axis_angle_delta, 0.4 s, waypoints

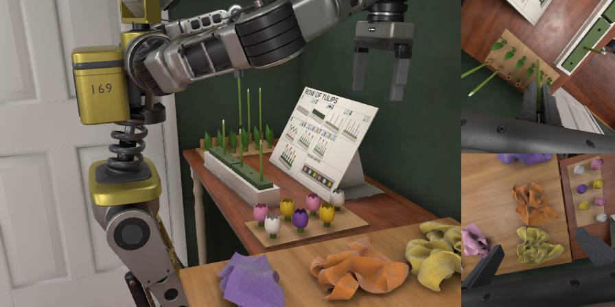R 418 -400 393, -8 0 -100, 0 100 0, 110. L 415 426 322, 1 1 -100, -89 -46 -1, 7. Base. Camera -81 -1122 546, 27 91 -31, 96 -29 -4

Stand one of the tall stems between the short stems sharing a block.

right position: 0.0 0.0 0.0
left position: -3.5 -14.7 -0.2; rotation: -0.03 0.02 1.00 16.2; gripper: 0.0
base: 0.0 0.0 0.0
